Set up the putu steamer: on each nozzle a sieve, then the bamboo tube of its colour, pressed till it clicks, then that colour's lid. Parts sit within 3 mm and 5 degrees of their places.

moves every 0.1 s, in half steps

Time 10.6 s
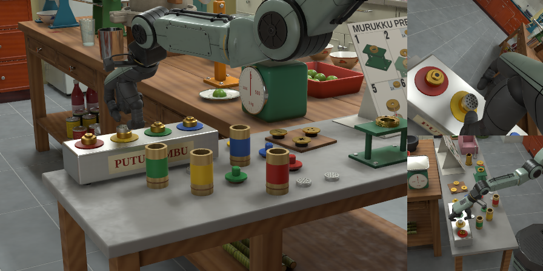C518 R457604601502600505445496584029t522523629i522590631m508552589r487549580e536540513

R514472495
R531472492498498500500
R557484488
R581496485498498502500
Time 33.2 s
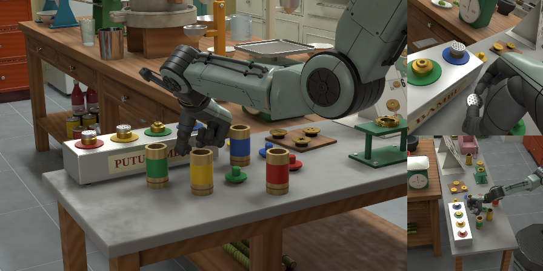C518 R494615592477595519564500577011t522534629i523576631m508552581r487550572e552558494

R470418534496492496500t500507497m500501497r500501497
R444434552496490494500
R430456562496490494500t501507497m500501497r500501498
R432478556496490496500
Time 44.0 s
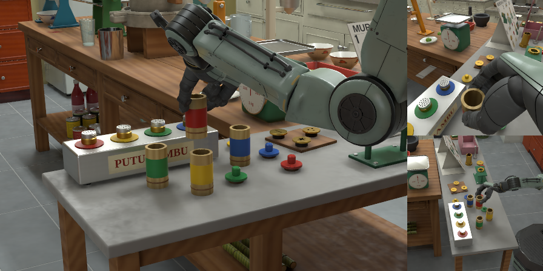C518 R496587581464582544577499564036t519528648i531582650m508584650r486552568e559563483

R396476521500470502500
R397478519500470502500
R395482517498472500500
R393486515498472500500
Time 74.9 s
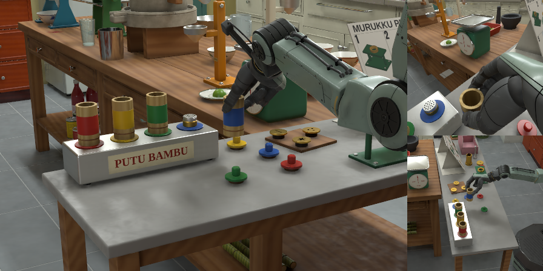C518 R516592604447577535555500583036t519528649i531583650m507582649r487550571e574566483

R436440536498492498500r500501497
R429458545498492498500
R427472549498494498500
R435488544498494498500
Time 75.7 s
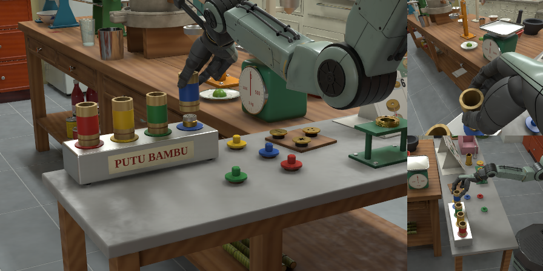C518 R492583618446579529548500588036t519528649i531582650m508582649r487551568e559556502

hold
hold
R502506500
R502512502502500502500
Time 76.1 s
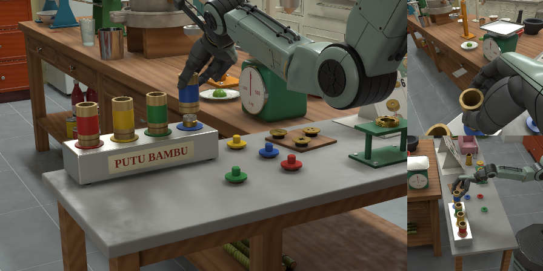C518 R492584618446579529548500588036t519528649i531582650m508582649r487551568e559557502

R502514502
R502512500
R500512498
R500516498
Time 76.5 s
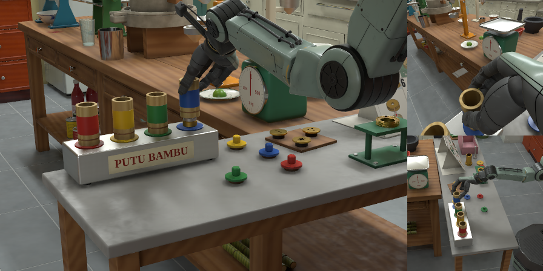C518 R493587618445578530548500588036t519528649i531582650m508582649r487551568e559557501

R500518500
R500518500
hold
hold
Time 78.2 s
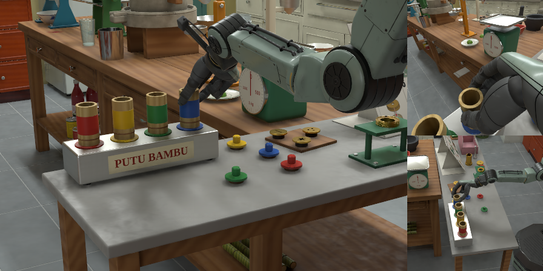C518 R493593618444577531548499588036t521527649i532582650m508582649r487551568e560557501

R498522502
R498512500
R498502500
R498494500
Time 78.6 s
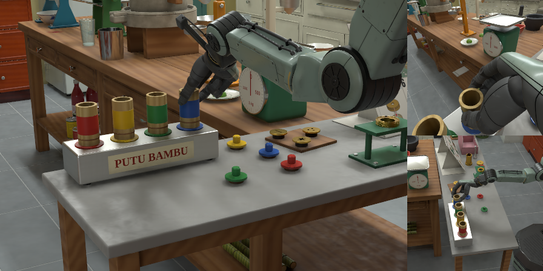C518 R493593618445578530548500588036t520527649i531582650m508582649r487551568e560558501

R500492500
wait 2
R500496500t502523494i498488497m500490497r500501500
R500500500t501500500i500499500m500499500r500500499
Rt500499500i500501500m500501500r500499500
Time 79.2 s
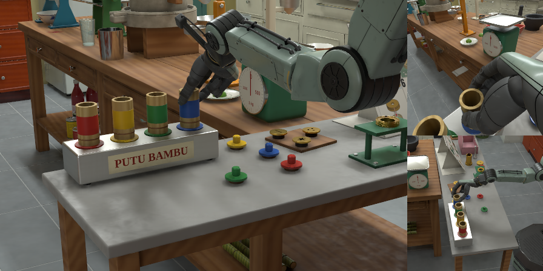C518 R493593618446578530548500588038t520526649i531583650m507582649r487551567e560557501

Rr500499500
Rt500501500i500501500m500501500
Rt500500499i500501500m500501500
Rt500496500i500505500m500505500r500500501
Rt500493500i500508500m500510500r500499506
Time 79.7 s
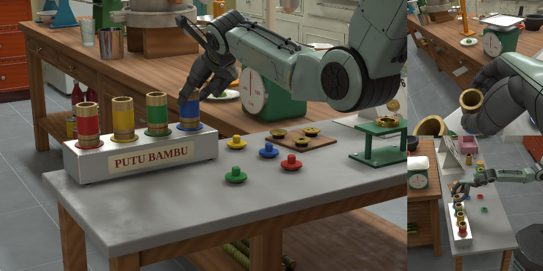C518 R493593618445578530548500588043t519523648i531586650m507586650r487550568e560557501

Rt500492500i500510500m500511500r500498507
R500502498t500492500i500510500m501510500r500498507
Rt500495500i500505500m501505500r500500506
Rt500498500
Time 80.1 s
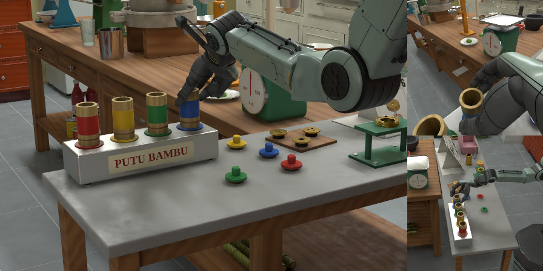C518 R493593618446578530548500588065t519514649i531598650m508598650r487548577e560557501

Rr500500503
hold
R504498500r500500501
R510490497
R518480493500502500500
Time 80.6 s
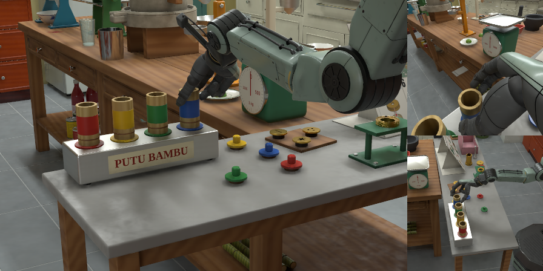C518 R494592618446578530548500588065t519514649i531598650m508598650r487548580e560558500

R527470490
R527468490
R521474491
R512486495500502500500
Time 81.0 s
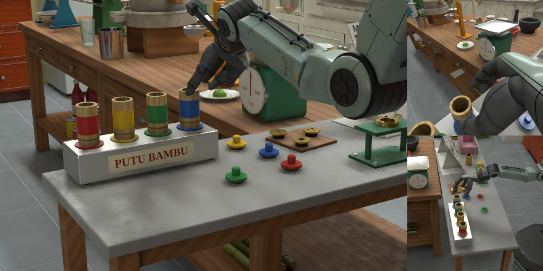C518 R499586615446578530549500587065t519514649i531598650m508598650r487548580e563559498

hold
hold
hold
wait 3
R500498502
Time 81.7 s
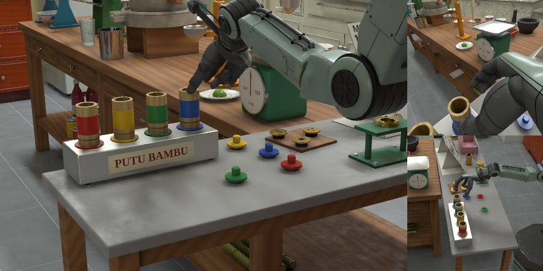C518 R500585615446578531550500587065t519514649i531598650m508598650r487548580e563560498

hold
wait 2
Ri499502500m500499500
Rt500494501i497508501m499488497
Rt500484501i493518501m498465477
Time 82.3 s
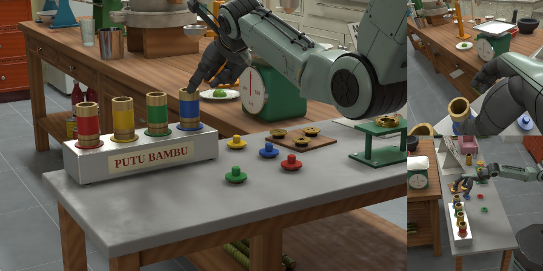C518 R500585616446578531550500587066t519513649i530599650m508597649r487548580e563559498

Rt500478500i491522499m499459455
Rt501481498i493517497m501473450
Ri496508498m501490468
Rt500496499m501498488
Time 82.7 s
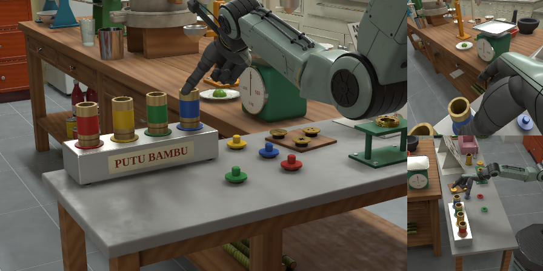C518 R500585616446578531550500587081t520489648i521624649m507554598r487548580e563560498

Rm500499495
hold
R504502500t500503501i499492502
R512508501t500506501i499488501
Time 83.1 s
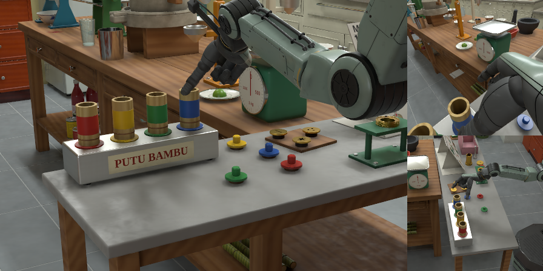C518 R500585616446578531550500587081t520488648i520623649m508552590r487548580e563560498

R524518502500504500500t500509501i500487501
R538528502500506502500t500510500i500489500
R554538500502508502500t500510500i500490500
R568550498502512500500t500510500i500490500
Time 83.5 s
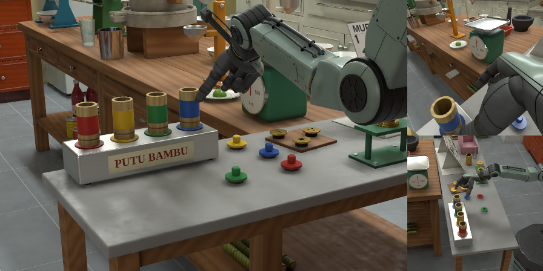C518 R506590616446578533552500585062t520499649i520607650m508552589r487548580e567562495

R574554495502512500500t500510500i500490500
R579556491500512500500t500511500i500490500
R579556487500512502500t500511500i500489500
R575554485502512502500t500510500i500489500
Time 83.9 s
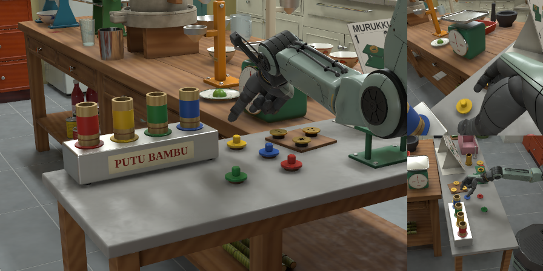C518 R525603615449577538561500580039t520514649i520592650m508552589r487548580e574565488

R569548485502512500500t500510500i500495500
R559540484500510500500t500510500i500496500
R543530485500506500500t500503499i501494499
R527520490500504500500t501515497i503480496m500500497r500500497
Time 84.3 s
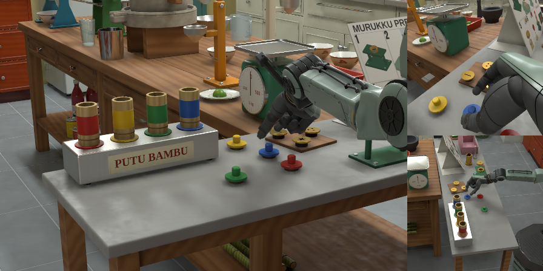C518 R539612612451577542566500575024t520525649i520585650m508552589r487548580e578567482

R514512495500504500500t500501500i499500500m500501500r500500501
Rt500502500i499502500r500500501
Rt499496501i498510501m500500502
Ri499504501
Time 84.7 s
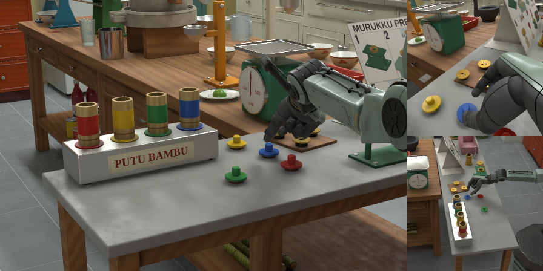C518 R540614611452577543567500574019t520529648i520582649m508553589r487548580e579567481

hold
R498506504t500503500i500498500
R491518507t500505500i501494500
R487526511
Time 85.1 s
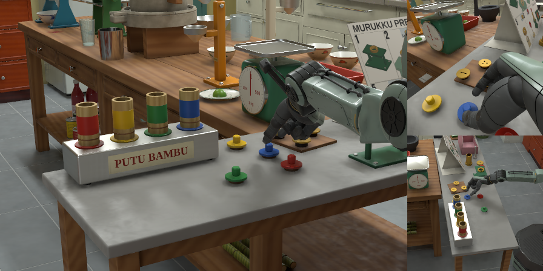C518 R540616612452577543567500574017t520531648i520582650m508552589r487548580e578567482

R487528513t500504500i501495500
R489524509t500503500i500495500
R494514506t500503500i500495500
R496506502t500503500i500495500
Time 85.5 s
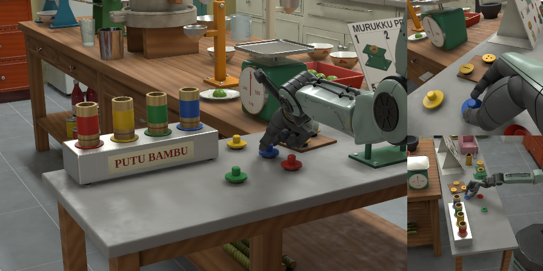C518 R537621614452577543567500574010t520535648i521575650m508552589r487548580e577566485

Rt500503500i501495500
R500500500t500504500i501495500
Ri501495500
Ri500496499
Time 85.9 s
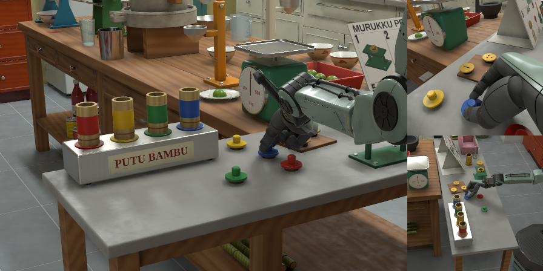C518 R537621614452577543567500574005t520537649i522571651m508552589r487548580e577566485

R500496500t500508498i501491497m500500497r500500497
R500490500t501514496i502487495m500500496r500500496
R500480500t501515495i502487495m500500496
R500472500t501517495i502485495m500500496r500500497
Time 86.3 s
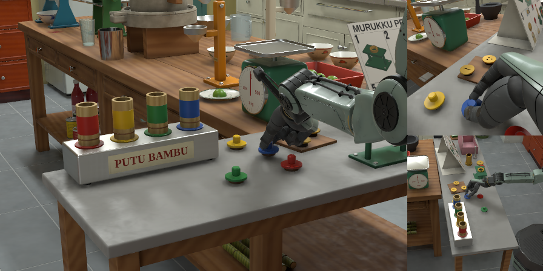C518 R537619614452577543567500574004t520538648i522569650m508552586r487548576e577566485

R492460501m500500496r500500497
R480444503500498500500t502515496m500500496r500500497
R464428504m500500496r500501497
R450420505500498500500m500500496r500501497
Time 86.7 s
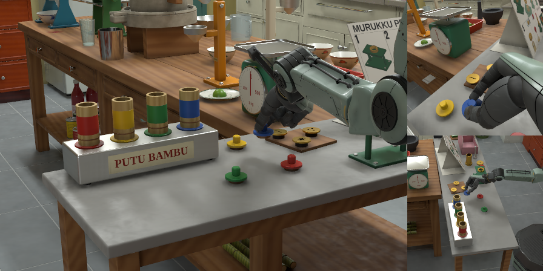C518 R533607615452576543567500575004t519538648i521569650m508553581r487549572e576566486

R439418506
R435418508500498500500m500501497r500501497
R431422508500496500500
R429424507
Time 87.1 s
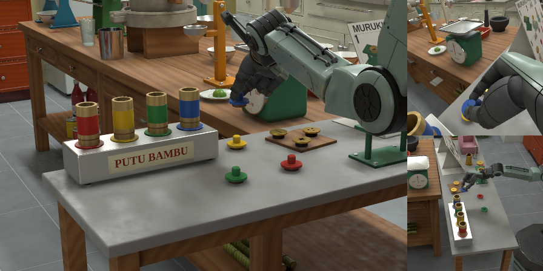C518 R519589616451577542565500576004t519538648i521569650m508554577r487550569e569563492

R423428507500496500500m500501499r500502498
R417440507
R417462507498496500500
R423488507
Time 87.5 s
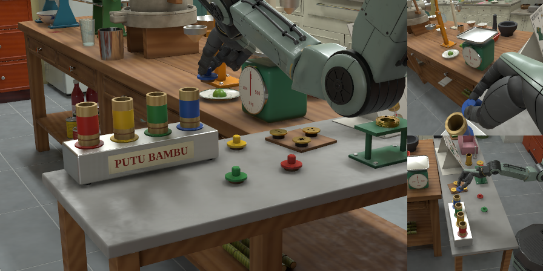C518 R501576617451577541564500577005t519538648i521569650m508555576r487552567e559558500

R443506506
R470516504
R490516501502498502500
hold
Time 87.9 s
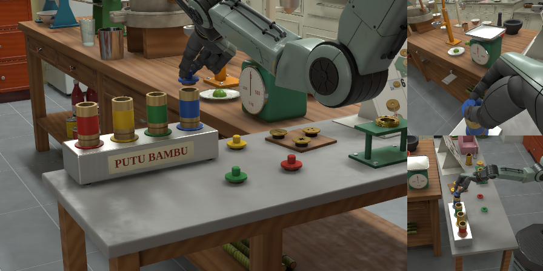C518 R493579618450577540563500578005t519538648i521569650m508555576r487552567e555556502

hold
hold
hold
R500506500496500502500
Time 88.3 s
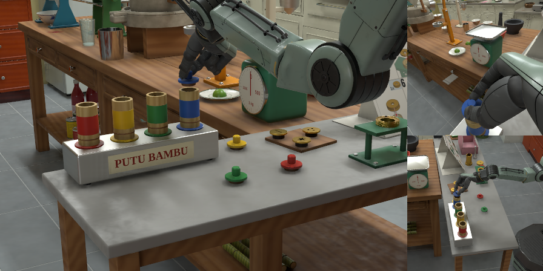C518 R493579618449576540563500578005t519538648i521569650m508555576r487552567e556556502

R502512502494500502500
R502516502
R500518502
R500516500
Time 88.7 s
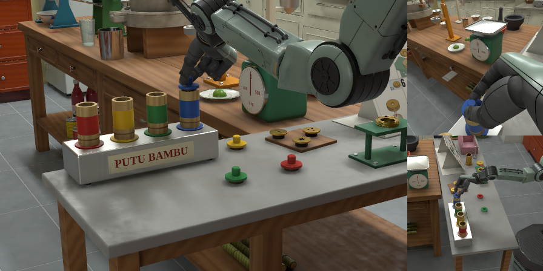C518 R493583618449577538563503578005t519538648i521569650m508555576r487552567e556556502

R500512500t503516496
R500508498
hold
R500504500
hold
Rt502512496i502489496
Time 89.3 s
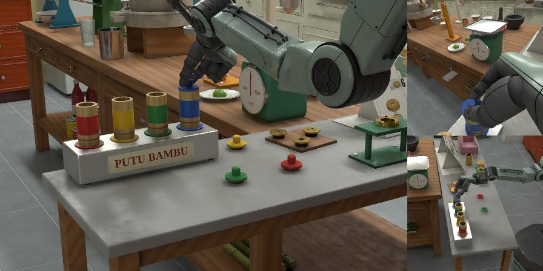C518 R493583618449577538563503578005t520538649i521569650m508555576r487552567e556556502

R500502500t501504499i501496499
R500500500t500499500i500501500
hold
Ri500501500
Rt500499500i500501500
Rt500497500i499503500
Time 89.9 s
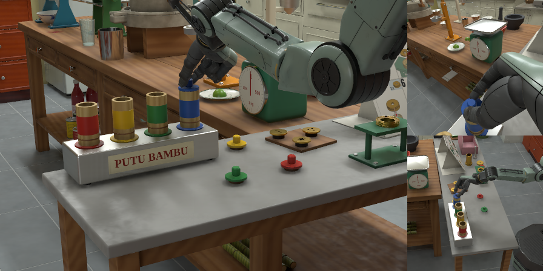C518 R493583618449577538563503578007t520537649i522572651m508555576r487552567e556556502

Rt500493499i499508499m500498503r500498504
Rt500492500i499511500m500499504r500498506
Rt500492500i499510500m500499509r500499506
Rt500496500m500501506r500499507
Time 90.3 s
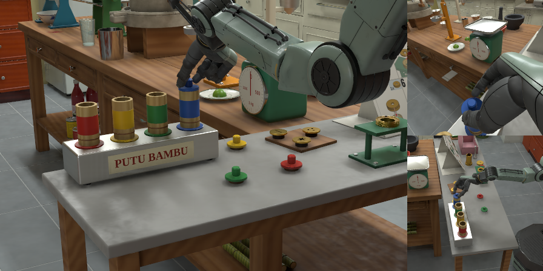C518 R493584618449577538563503578021t520528649i520583650m508553581r487550573e556556502

Rt499499500m500501505r500499506
R500498500t500501500m500500503r500499505
R504492496m500500503
R509482493r500499501
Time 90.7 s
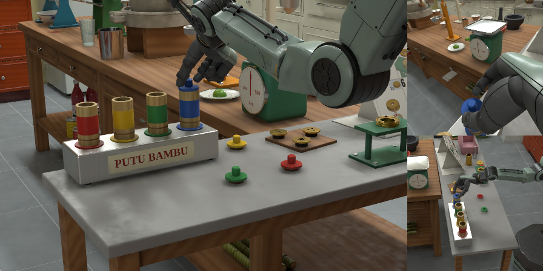C518 R493583618449577538563503578023t520527649i520585650m508553587r487549579e556556502

R515474489m500500502
R525472486500500502500
R543492487502500502500
R559516494m500499501
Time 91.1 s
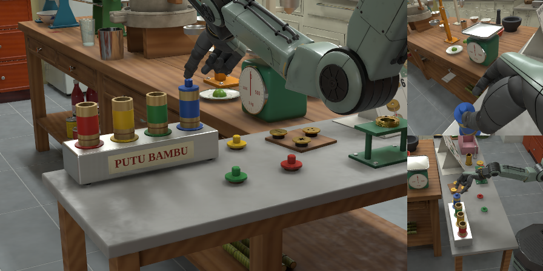C518 R499578615448576539563503578022t520528649i520585650m508553589r487548579e560558499

R566544504502500500500
R567562514504500500500
R561574522504500502500
R554576528504500502500
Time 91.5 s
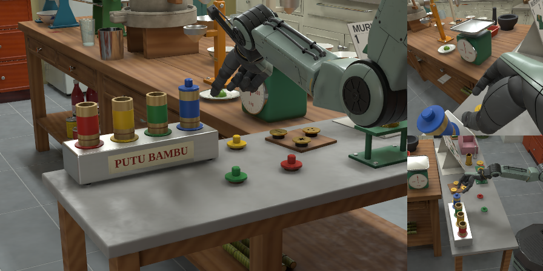C518 R513591618448575540562502578022t520528649i520585650m508552589r487548579e568562494

R548580531504500500500
R542580531504500500500
R530570528504500502500
R521558523
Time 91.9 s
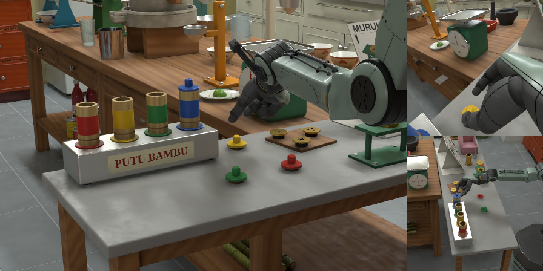C518 R522608625446573542562501579022t520528649i520585650m508552589r487548579e571562496

R509540515
R499524508
R496510504
hold
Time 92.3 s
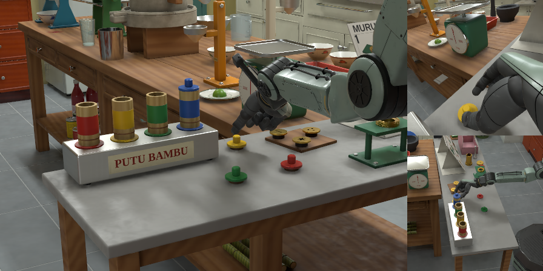C518 R523614627446573542562500578022t520528649i520585650m508552589r487548579e570561499

hold
hold
R494512506t500503500i500496500
R489526511t500505500i500494500
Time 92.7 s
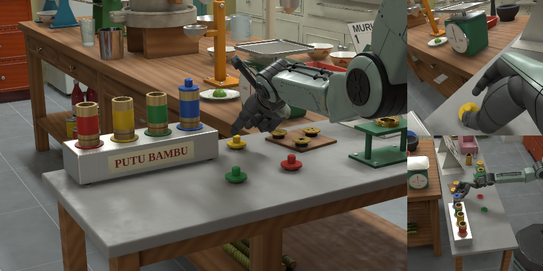C518 R522615628446573542562500578021t520528649i520584650m508552589r487548579e569560500

R487530513i500494500
R487526511t500504500i501494500
R492518505t500504500i501494500
R496510504t500504500i501494500
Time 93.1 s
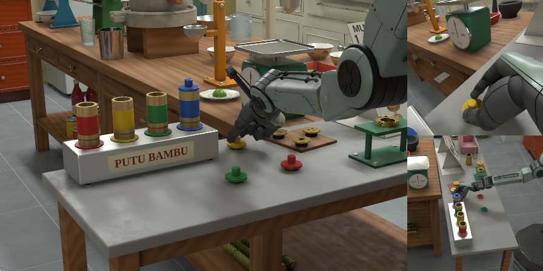C518 R520621630446573542562500578010t520535649i521575650m508552589r487548579e567558504

Rt499504500i500494500
Rt499504500i500494500
Rt500504500i501494500
Rt501503499i501496498
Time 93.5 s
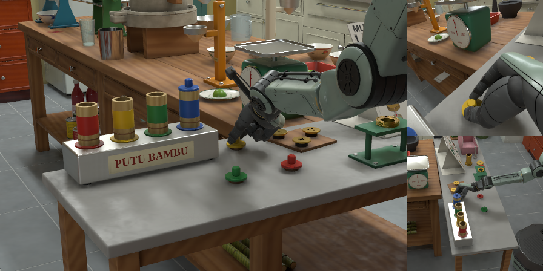C518 R520621630446573542562500578005t519537649i521571651m508552589r487548579e567557505

R500500500t501509497i502491496m500500497r500501498
R500494500t501515495i502486494m500500496r500500496
R500484500i502485495m500500496
R500472498t502514496m500500496r500500497
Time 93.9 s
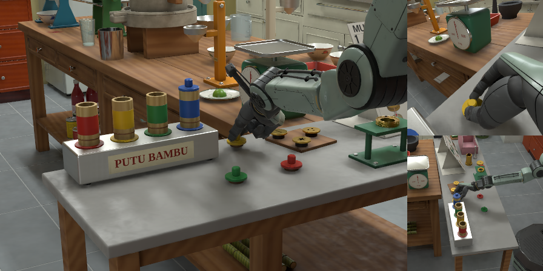C518 R520619630447573542562500578003t519538648i521570650m508552585r487548576e567558504

R498464494m500500496r500500497
R491448481m500500496r500500497
R484434465m500500496r500501497
R477428446500498500500m500500496r500501497
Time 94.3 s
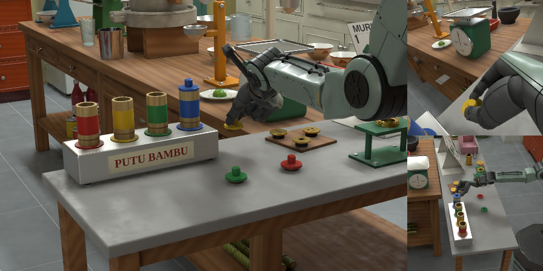C518 R518607625447573542562500578004t519538648i521569650m508552580r487549572e568560498

R468426432
R459430425m500501497r500501497
R451436427
R440442434500498500500
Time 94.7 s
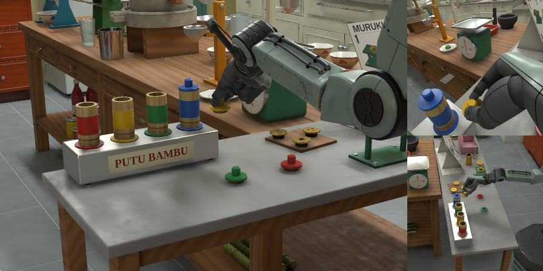C518 R508591608446573542562500579004t519538648i522569650m508553576r487550569e569564488

R430444441i502486495m500501499r500502499
R417446452
R410448466500498500500
R401456479
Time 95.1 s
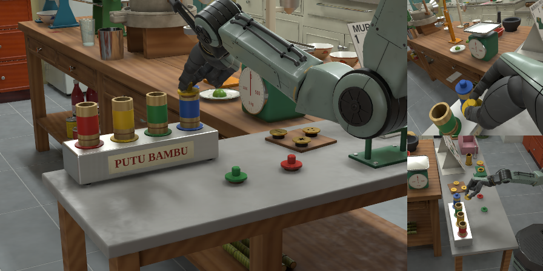C518 R490580599446573542561500579005t519538648i521569650m508554576r487552568e563563487

R396464489
R394474497
R396486501500498500500
R406500504
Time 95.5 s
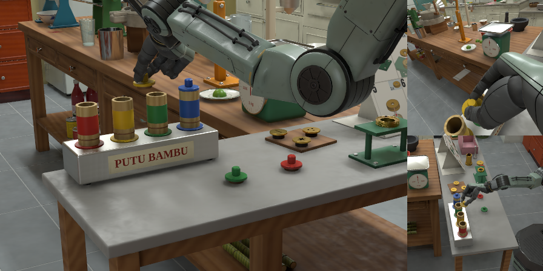C518 R470575598446573542561500579005t519538648i521569650m508554576r487552568e548556494

R422508505500498502500
R452514505
R478516503
R496510502
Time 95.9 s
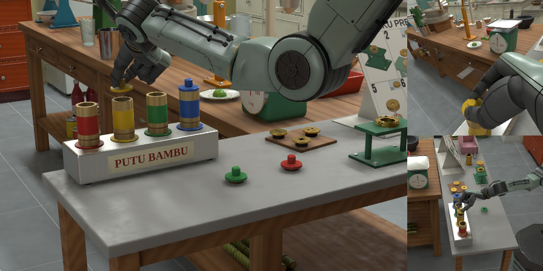C518 R457579599445573541560500580005t519538648i521569650m508554576r487552568e540551497

R500504500
hold
hold
R502508502494500502500t503514496
R502514504490500501500
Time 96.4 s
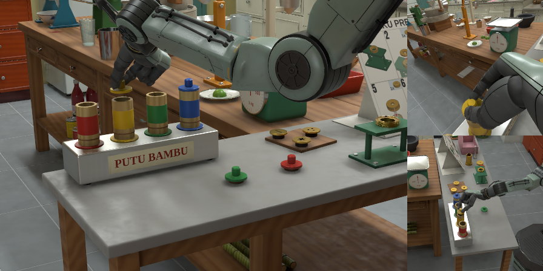C518 R457580599445573540560502580005t519538648i521569650m508554576r487552568e540551497

R500518502
R500518500
R500516500
R500512500
